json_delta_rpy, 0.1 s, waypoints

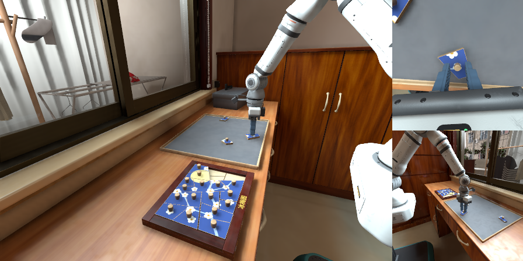R 525 -171 37, -1 0 -100, 34 -94 0, 26. Camera 289 633 369, 53 -76 -37, -83 -56 -3

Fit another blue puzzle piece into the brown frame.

{"arm": {"position": {"x": -0.9, "y": 0.2, "z": -7.2}}}
